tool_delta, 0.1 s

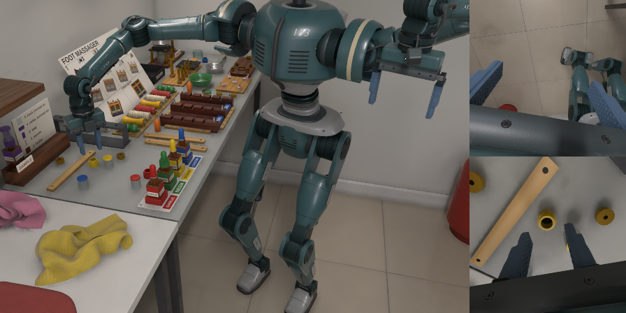R -450 686 1129, 1 100 0, 80 -1 60, 43. L 357 380 811, 0 100 0, -82 0 57, 110. Base. Camera 753, 0 53 85, 100 -1 0

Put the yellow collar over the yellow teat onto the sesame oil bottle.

R501499514501501482500 L500500500 B500500500
